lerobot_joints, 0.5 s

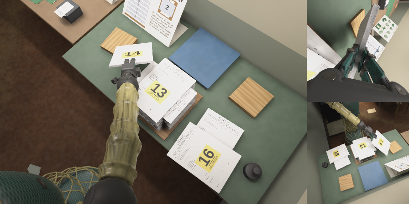R joints 135 16 36 102 44 1 1, 854 88 256, 54 61 -59, 39 44 81, 11. Torso joints 617. Base. Camera 568 -405 1160, 22 28 -93, 67 -74 -7
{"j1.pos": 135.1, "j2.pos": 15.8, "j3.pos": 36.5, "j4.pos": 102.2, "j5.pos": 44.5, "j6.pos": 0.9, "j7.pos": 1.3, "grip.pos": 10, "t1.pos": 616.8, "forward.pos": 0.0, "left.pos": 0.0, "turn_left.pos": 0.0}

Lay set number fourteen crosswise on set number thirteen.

{"j1.pos": 133.8, "j2.pos": 25.4, "j3.pos": 29.1, "j4.pos": 96.8, "j5.pos": 44.8, "j6.pos": -28.0, "j7.pos": -20.2, "grip.pos": 0, "t1.pos": 616.6, "forward.pos": 0.0, "left.pos": 0.0, "turn_left.pos": 0.0}
